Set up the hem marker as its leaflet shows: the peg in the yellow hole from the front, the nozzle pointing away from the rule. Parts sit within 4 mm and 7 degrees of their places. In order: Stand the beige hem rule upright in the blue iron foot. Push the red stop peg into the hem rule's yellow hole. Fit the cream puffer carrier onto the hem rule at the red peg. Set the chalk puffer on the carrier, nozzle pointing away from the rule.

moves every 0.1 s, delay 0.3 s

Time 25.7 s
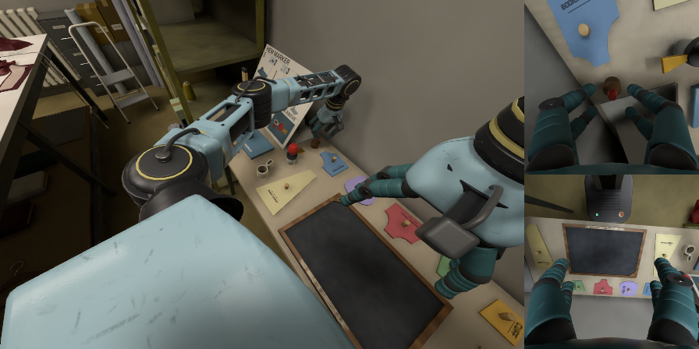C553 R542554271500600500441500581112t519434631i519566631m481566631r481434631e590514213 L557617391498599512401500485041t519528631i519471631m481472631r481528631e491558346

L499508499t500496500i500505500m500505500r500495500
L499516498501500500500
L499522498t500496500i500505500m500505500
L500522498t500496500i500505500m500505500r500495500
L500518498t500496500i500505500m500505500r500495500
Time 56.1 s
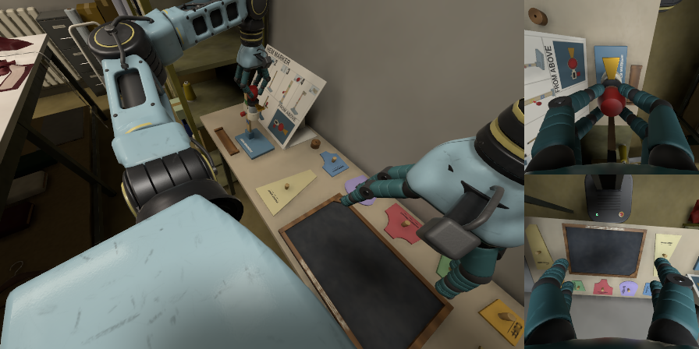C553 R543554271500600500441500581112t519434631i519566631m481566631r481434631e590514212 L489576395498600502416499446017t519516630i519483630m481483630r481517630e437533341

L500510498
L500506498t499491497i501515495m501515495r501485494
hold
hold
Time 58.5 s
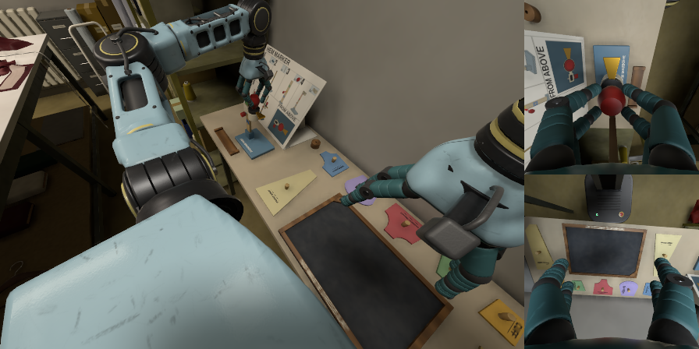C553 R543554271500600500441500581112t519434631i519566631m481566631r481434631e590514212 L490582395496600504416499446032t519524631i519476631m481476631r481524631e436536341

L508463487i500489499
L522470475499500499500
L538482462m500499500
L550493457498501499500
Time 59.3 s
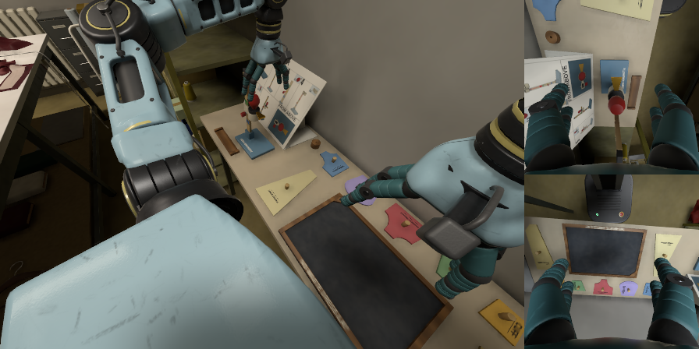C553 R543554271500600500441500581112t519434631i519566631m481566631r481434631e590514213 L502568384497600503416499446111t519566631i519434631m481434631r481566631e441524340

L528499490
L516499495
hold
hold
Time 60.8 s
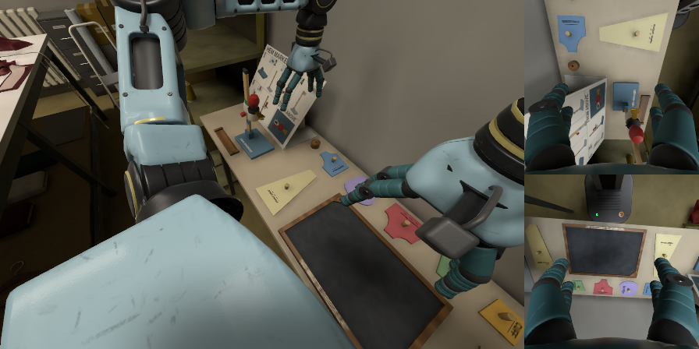C553 R542554271500600500441500581112t519434631i519566631m481566631r481434631e590514213 L524568374499600501416500446111t519566631i519434631m481434631r481566631e455515340

done
